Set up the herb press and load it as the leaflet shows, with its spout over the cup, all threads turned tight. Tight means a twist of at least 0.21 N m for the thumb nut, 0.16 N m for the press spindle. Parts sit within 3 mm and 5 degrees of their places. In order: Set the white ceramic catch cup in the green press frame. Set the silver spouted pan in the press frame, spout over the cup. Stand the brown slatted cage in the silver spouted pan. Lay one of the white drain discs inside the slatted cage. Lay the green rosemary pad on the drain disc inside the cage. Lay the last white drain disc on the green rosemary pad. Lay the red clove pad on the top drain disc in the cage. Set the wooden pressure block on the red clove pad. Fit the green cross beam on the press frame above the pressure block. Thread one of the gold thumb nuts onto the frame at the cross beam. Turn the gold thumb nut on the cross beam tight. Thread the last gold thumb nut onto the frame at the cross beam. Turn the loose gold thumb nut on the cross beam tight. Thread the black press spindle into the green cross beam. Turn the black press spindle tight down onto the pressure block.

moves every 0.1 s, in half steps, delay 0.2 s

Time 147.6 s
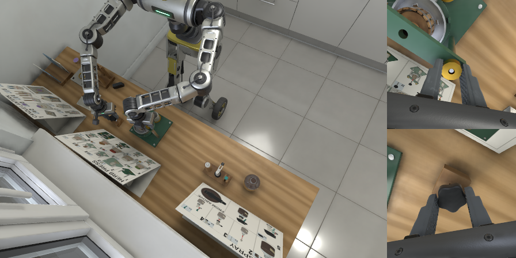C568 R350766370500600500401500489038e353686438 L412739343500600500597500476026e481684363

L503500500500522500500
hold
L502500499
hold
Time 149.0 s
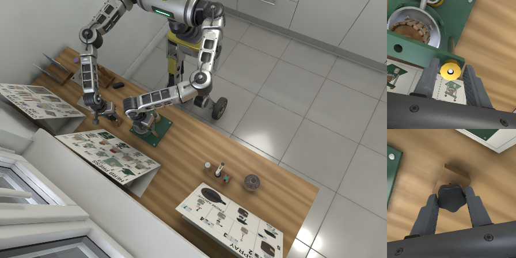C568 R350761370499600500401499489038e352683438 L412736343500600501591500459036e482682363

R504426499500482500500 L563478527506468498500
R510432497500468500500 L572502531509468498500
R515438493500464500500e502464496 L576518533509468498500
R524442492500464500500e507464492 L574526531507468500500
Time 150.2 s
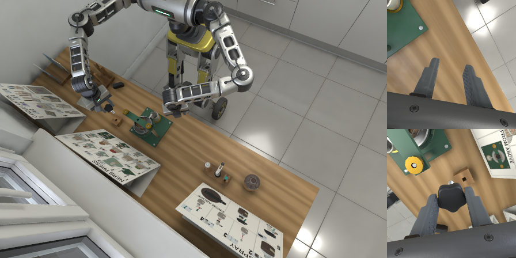C568 R366725364500600500429500430038e356664435 L450745359497599513598500521036e523687367

R557480482500464500500 L500500500
R558482481500464500500
R560486479500464500500
R560494479500462500500
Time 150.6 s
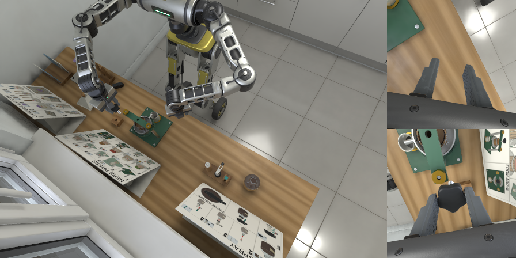C568 R379720360500600500451500413038e364663429 L451746360497599513597500523036e523687367

R560506479499462498500
R555516480499464498500
R539528485500470500500
R522532493500476500500
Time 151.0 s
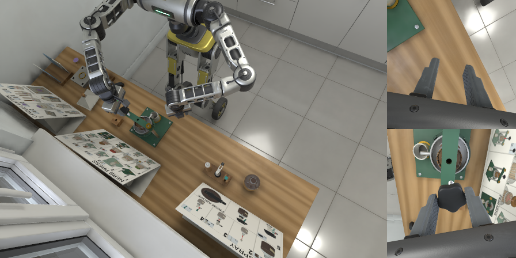C568 R392719355500600500478500402038e374664424 L451746360497599513597500523036e523687367

R509520498500486500500
R503508500
hold
hold
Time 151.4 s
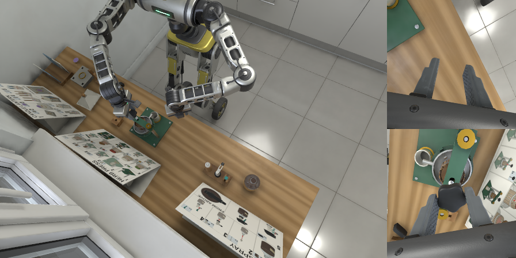C568 R396724354500600500493500400038e377667423 L450746360497599513597500523036e523687367

R498508497
R498516497
R500518497
R499516498
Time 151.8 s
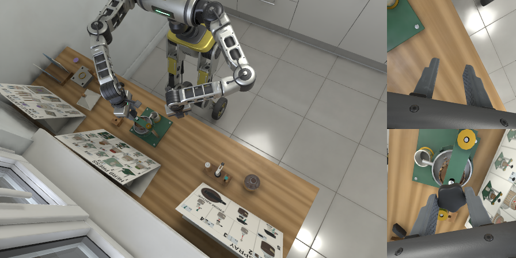C568 R396726353500600500493500400038e377668423 L450746360497599513597500523036e523687367

R500510500
hold
hold
R500504497500544500500
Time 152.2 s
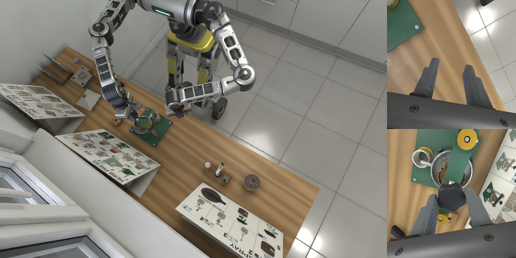C568 R396728353500600501493501400038e378669423 L450746360497599513597500523036e523687367

R500504497500588500500
R500504497498604501500
R500504497498606501500
R500502497497606500500
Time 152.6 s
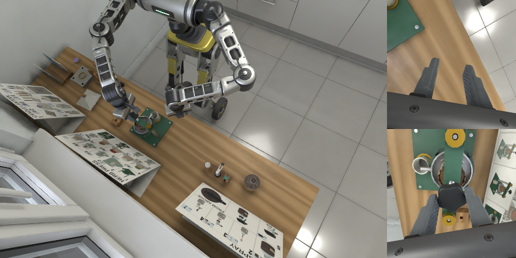C568 R396728353500600501453501412038e378669423 L451746360497599513597500523036e523687367

R500502497497606500500
R500502497500606500500
R500502497500606500500
R500502497498606501500
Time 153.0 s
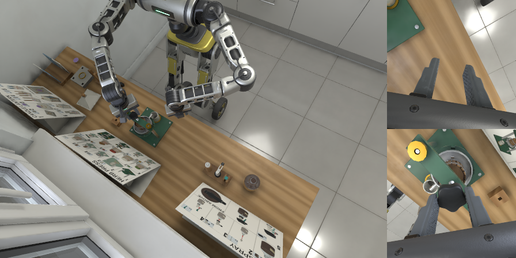C568 R396728353500600500402500482038e378668423 L451746360497599513597500523036e523687367

R500502497498606501500e503488500
R500502497500606500500
R500502497500606500500
R500502497500606500500
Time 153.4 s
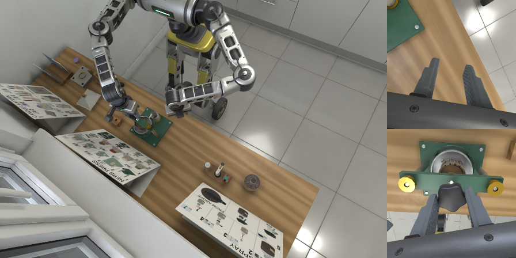C568 R396728353500600500418500557038e378667423 L451746360497599513597500523036e523688367

R500502497500606500500
R500502497500606500500
R500500497501606502500
R500500497501606502500
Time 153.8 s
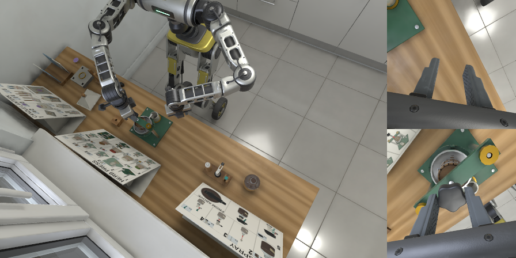C568 R396728353501600500474500597038e378666423 L450746360497599513597500523036e523687367

R500500497500606500500
R500500497500606500500
R500500497500598500500
R500500497499564498500
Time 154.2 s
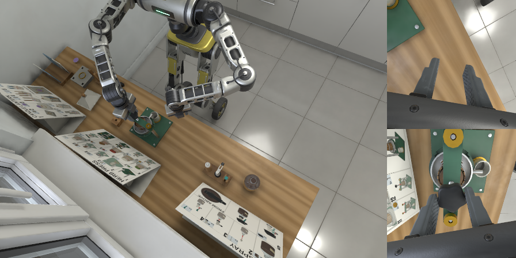C568 R396728353500600500559500581038e379665423 L451746360497599513597500523036e523687367

R500500497499518498512
R500500497500460500500
R502500499500414500500
R500500500500394500500
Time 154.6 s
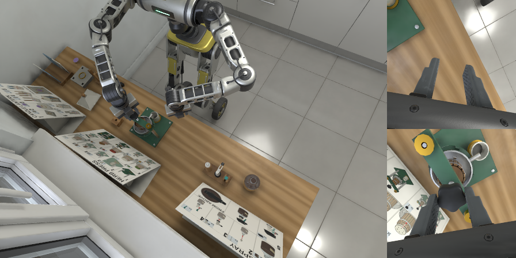C568 R396728353500600500575500566050e379665422 L451746360497599513597500523036e523687367

R498500501500390500500
R500500500500390500500
R500500500500390500500
R500500500500390500500
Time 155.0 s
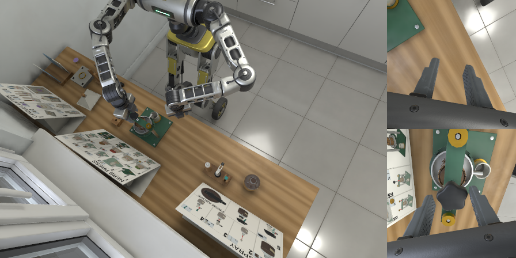C568 R396728353500600500506500600050e378666423 L450746360497599513597500523036e523687367

R500500500500392500500
R500500500500392500500
R500500500500390500500
R500500500500390500500
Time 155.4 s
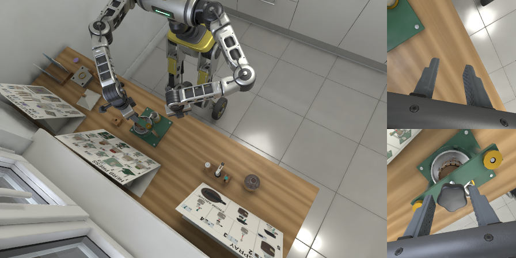C568 R396728353500600500430500571050e378667423 L451746360497599513597500523036e523687367

R500500500500390500500
R498500501500390500500
R500500500500392500500
R500500500500392500500
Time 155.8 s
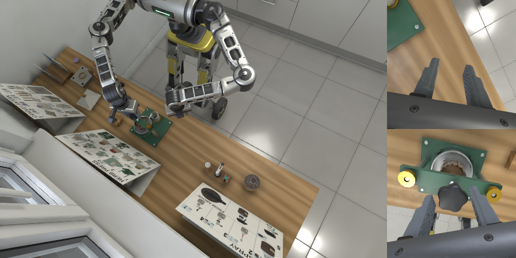C568 R396728353500600500401500485050e377668423 L451746360497599513597500523036e523687367

R500500500500390500500
R500500500500390500500
R501500502500390500500
R500500500500390500500
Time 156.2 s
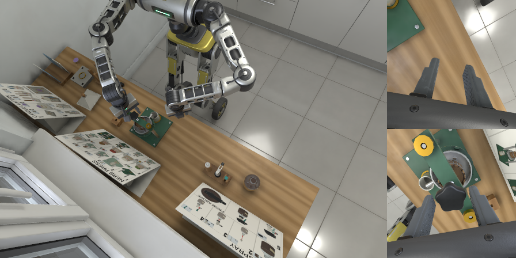C568 R396728353500600500445500417050e377669423 L450746360497599513597500523036e523687367

R500500500500390500500
R501500502500392500500
R498500501500392500500
R500500500500390500500
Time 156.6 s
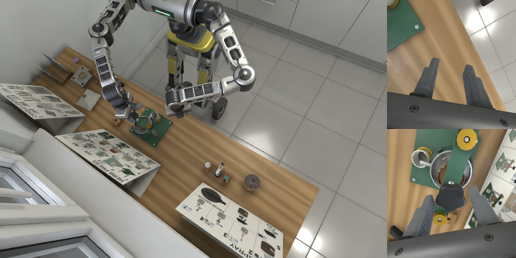C568 R396728353500600500524500403050e376670423 L451746360497599513597500523036e523687367

R500500500500390500500
R500500500500390500500
R500502500500398500483
R500502500500436500500
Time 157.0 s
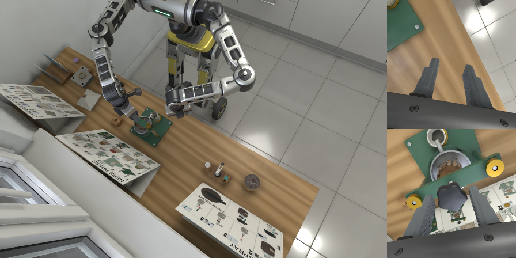C568 R396728353500600500583500444050e376671423 L451746360497599513597500523036e523687367

R500500500500476500500
hold
R500500500500500500493
R500500500500500500504
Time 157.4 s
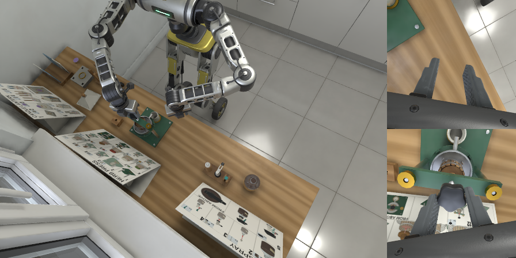C568 R396728353500600500598500481038e376671423 L451746360497599513597500523036e523687367

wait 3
R500500500500546500500
R500500500500594500500e502492499
R500500500500608500500
R500500500500608500500
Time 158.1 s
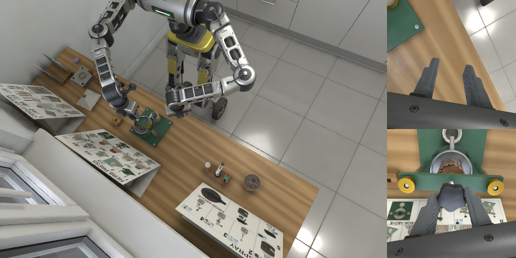C568 R396728353500600500586500448038e376670423 L450746360497599513597500523036e523687367

R500500500500610500500
R500500500500610500500
R500500500500610500500
R500500500502610499500
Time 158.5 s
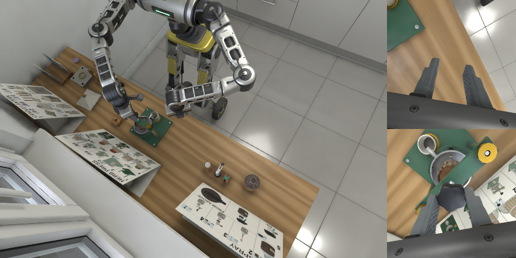C568 R396729353500600500520500402038e376670423 L451746360497599513597500523036e523687367

R500500500502608499500
R500500500500608500500
R500500500500610500500
R500500500500610500500
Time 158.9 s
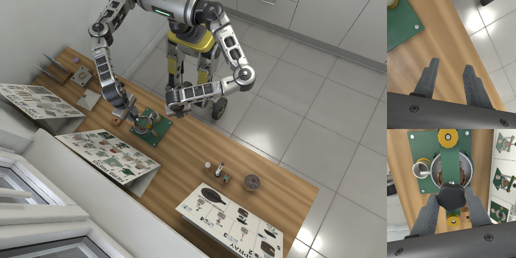C568 R396729353500600500441500419038e377669423 L450746360497599513597500523036e523687367

R500500500500610500500e504488499
R500500500502610499500
R500500500502608499500
R500500500500608500500
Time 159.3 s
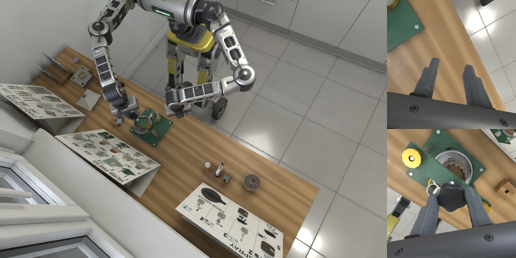C568 R396729353500600500401500490038e377667423 L451746360497599513597500523036e523688367

R500502500500610500500
R500502500500610500500
R500502500500610500500
R500502500500610500500
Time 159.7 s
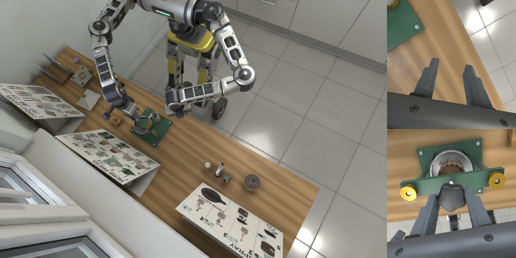C568 R396729353500600500425500567038e378667423 L451746360497599513597500523036e523688367

R500502500500608500500
R500502500500608500500
R500502500500610500500
R500502500500610500500
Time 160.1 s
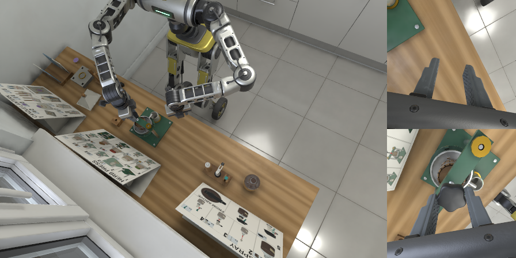C568 R396729353500600500499500600038e378666423 L451746360497599513597500523036e523688367

R500502500500610500500
R500502500500602500500
R500500500500564500500
R500500500500516500512
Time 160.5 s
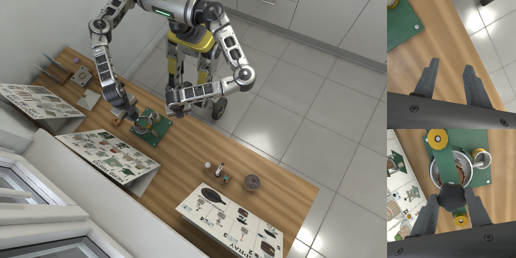C568 R396729353500600500572500569038e379665423 L451746360497599513597500523036e523688367

R500500500500458500500
R500500500500412500500
R500500500500394500500
R500500500500392500500
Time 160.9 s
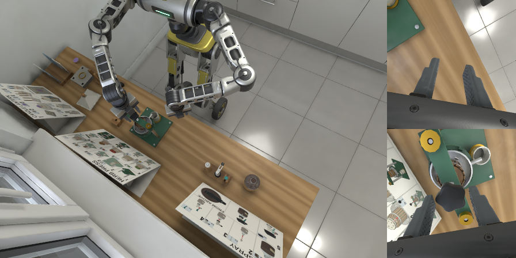C568 R396729353500600500553500585050e378665423 L451746360497599513597500523036e523688367

R500500500500390500500
R500500500500390500500
R500500500500392500500
R500500500500392500500
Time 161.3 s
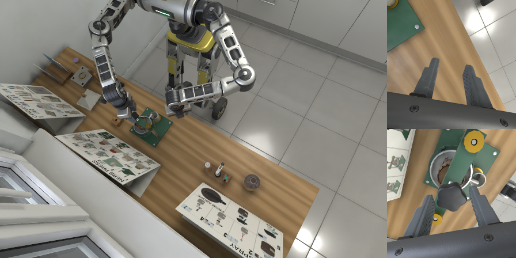C568 R396729353500600500473500596050e378667423 L451746360497599513597500523036e523688367

R500500500500390500500
R500500500499390498500
R500500500499390498500
R500500500500390500500
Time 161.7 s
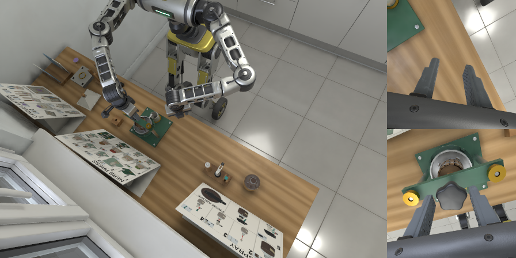C568 R396729353500600500411500545050e377668423 L451746360497599513597500523036e523688367

R500500500498390501500
R500500500498392501500
R500500500500392500500
R500500500500390500500
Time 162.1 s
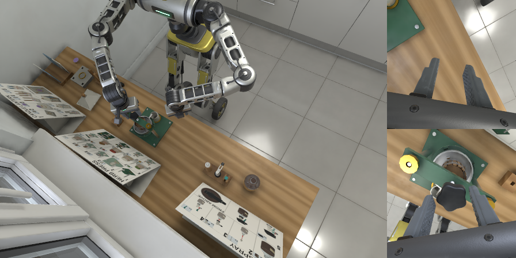C568 R396729354500600500407500464050e377669423 L451746360497599513597500523036e523688367

R500502500500390500500
R500502500500390500500
R500500500500390500500
R500498500500392500500
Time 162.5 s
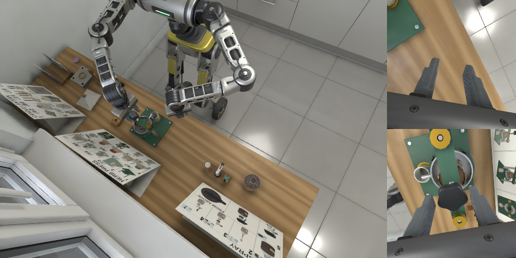C568 R396729354500600500464500407050e376670423 L450746360497599513597500523036e523688367

R500500500500392500500
R499500498500390500500
R500500500500390500500
R500500500500390500500
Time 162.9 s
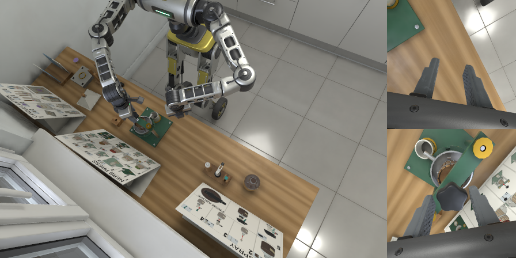C568 R396729353500600500545500411050e376671423 L451746360497599513597500523036e523688367

R500500500500390500500
R500500500500398500483
R500500500500436500500
R500500500500476500500
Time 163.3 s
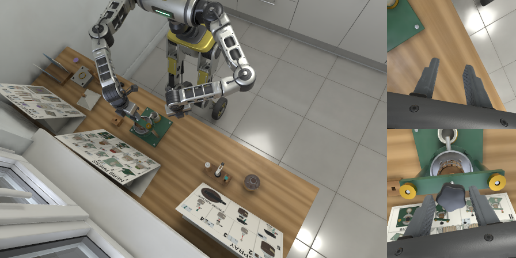C568 R396729353500600500597500477038e376671423 L451746360497599513597500523036e523688367

hold
R500500500500500500493
R500500500500500500504
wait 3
R500500500500548500500e502492499
R500500500500594500500
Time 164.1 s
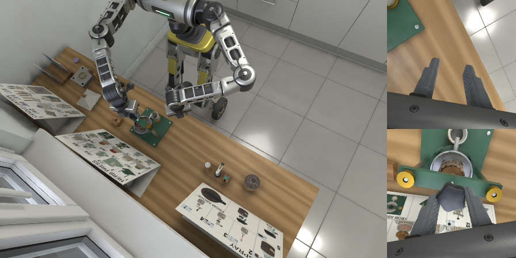C568 R396729353500600500598500482038e376671423 L451746360497599513597500523036e523688367

R500500500500608500500
R500500500500608500500
R500500500500610500500
R500500500500610500500
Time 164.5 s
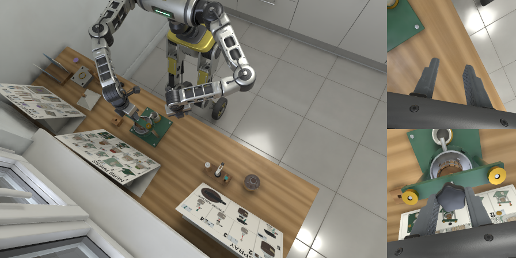C568 R396729353500600500567500426038e376670423 L450746360497599513597500523036e523688367

R500500500500610500500
R500500500500610500500
R500502500500610500500
R500502500500610500500
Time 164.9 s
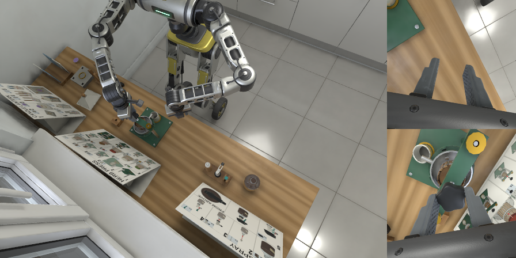C568 R396729353500600500490500401038e377670423 L451746360497599513597500523036e523688367

R500502500502610499500
R500502500502610499500
R500502500500610500500
R500502500500610500500
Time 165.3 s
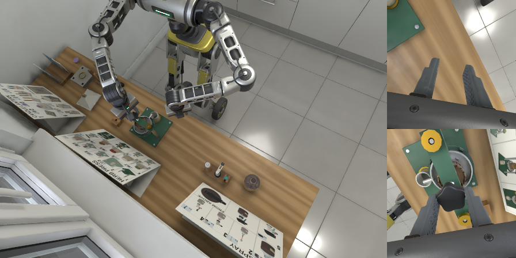C568 R396729353500600500419500441038e377669423 L451746360497599513597500523036e523688367

R500502500502608499500e504490502
R501502502500608500500
R501502502500610500500
R501502502502610499500
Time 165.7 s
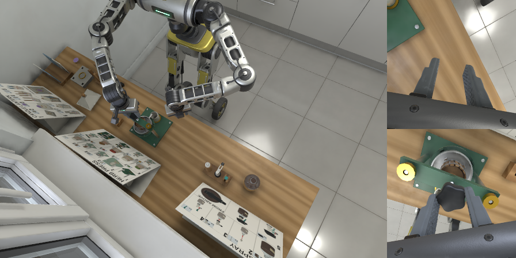C568 R396729353500600500405500530038e377667423 L451746360497599513597500523036e523687367

R501502502502610499500
R501502502500610500500
R501502502500610500500
R501502502500610500500
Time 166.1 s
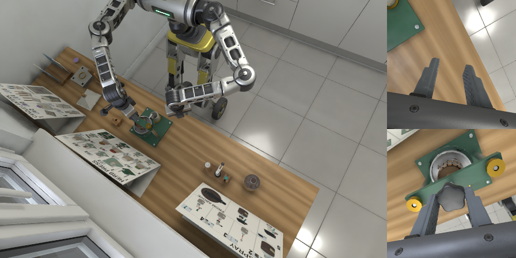C568 R396730353500600500459500591038e378666423 L450746360497599513597500523036e523687367

R500502500500610500500
R500502500499608498500
R500502500499608498500
R500502500500602500500
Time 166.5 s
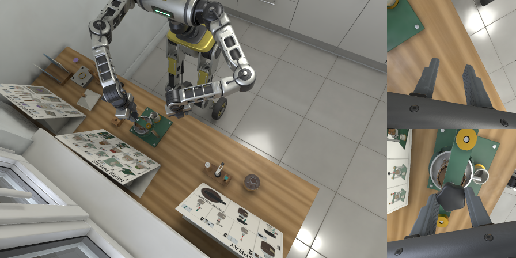C568 R396730353500600500530500595038e378665423 L451746360497599513597500523036e523687367

R500502500500566500500
R500500500500518500512
R500500500500458500500
R500500500500412500500
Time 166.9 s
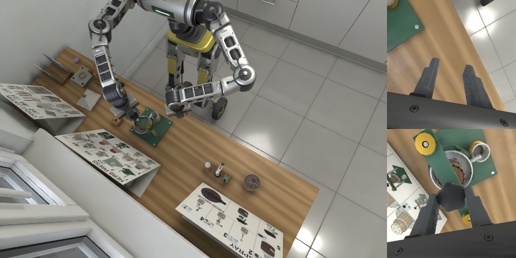C568 R396730353500600500578500562041e378665423 L451746360497599513597500523036e523687367

R500500500500394500500
R500500500500392500500
R500500500500390500500
R499500498498390501500
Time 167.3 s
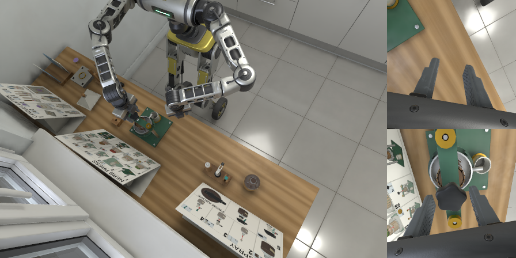C568 R396730354500600500515500599050e378666423 L450746360497599513597500523036e523687367

R499500498498390501500
R500500500500390500500
R500500500500392500500
R500500500500392500500
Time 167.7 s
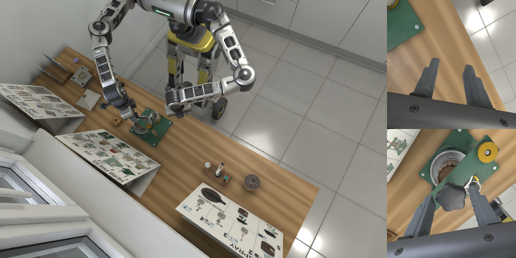C568 R396730353500600500445500583050e377668423 L450746360497599513597500523036e523687367

R500500500500390500500
R500500500500390500500
R500500500500390500500
R500500500500390500500
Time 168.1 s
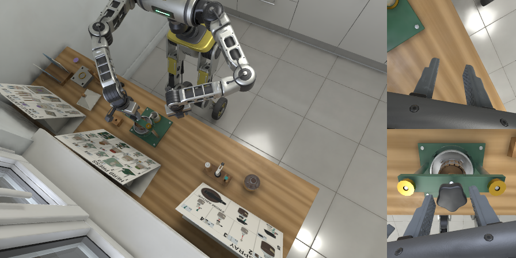C568 R396730353500600500401500515050e377669423 L451746360497599513597500523036e523687367

R500500500500392500500
R500500500500392500500
R500500500500390500500
R500500500500390500500
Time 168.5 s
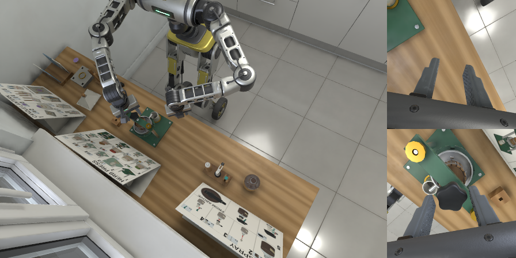C568 R396730354500600500422500437050e377670423 L450746360497599513597500523036e523687367

R500500500500390500500
R500500500500390500500
R500500500500390500500
R500500500500392500500
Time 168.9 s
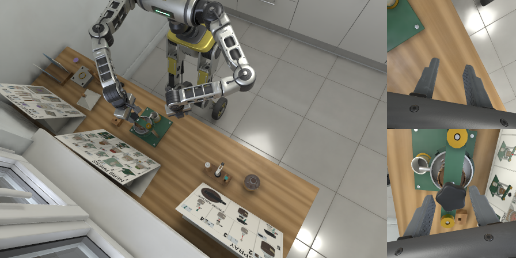C568 R396730353500600500495500400050e377670423 L451746360497599513597500523036e523687367

R500500500500392500500
R500500500500390500500
R500500500500390500500
R500500500500398500483
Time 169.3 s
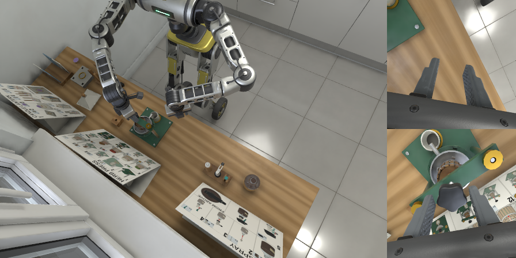C568 R396730353500600500570500429050e376671423 L451746360497599513597500523036e523687367

R500500500500436500500
R500500500500476500500
hold
R500500500500500500493
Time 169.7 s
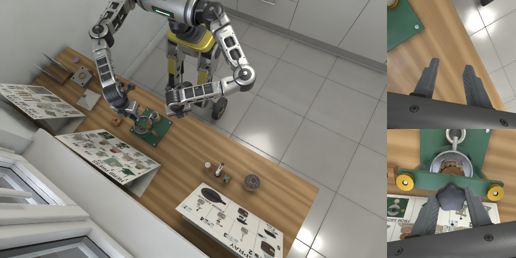C568 R396730354500600500598500481038e376672423 L451746360497599513597500523036e523687367

R500500500500500500504
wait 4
R500500500500546500500
R500500500500594500500
R500502500500608500500e501488502
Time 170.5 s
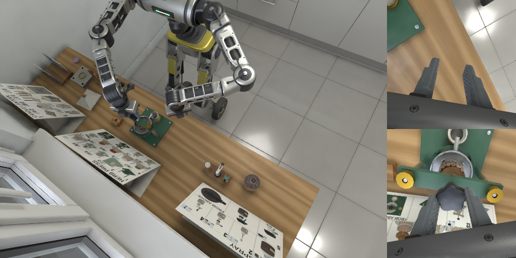C568 R396730354500600500595500468038e376672423 L451746360497599513597500523036e523687367

R500502500500608500500
R500502500500610500500
R500502500500610500500
R500502500500610500500
